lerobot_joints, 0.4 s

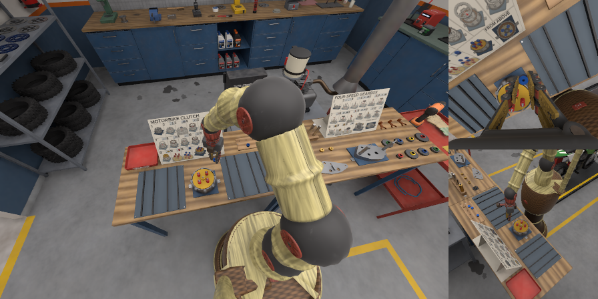R joints -16 6 37 99 -1 37 -135, 512 137 150, 1 -1 -100, -48 -88 0, 21. Torso joints 321. Base. Camera 48 179 926, 55 -11 -83, -20 -98 0
{"j1.pos": -16.0, "j2.pos": 6.4, "j3.pos": 37.1, "j4.pos": 99.1, "j5.pos": -0.6, "j6.pos": 36.9, "j7.pos": -134.6, "grip.pos": 16, "t1.pos": 321.3, "forward.pos": 0.0, "left.pos": 0.0, "turn_left.pos": 0.0}

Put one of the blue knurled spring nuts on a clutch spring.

{"j1.pos": -23.6, "j2.pos": 4.2, "j3.pos": 38.4, "j4.pos": 102.2, "j5.pos": 0.3, "j6.pos": 34.6, "j7.pos": -159.0, "grip.pos": 9, "t1.pos": 321.3, "forward.pos": 0.0, "left.pos": 0.0, "turn_left.pos": 0.0}
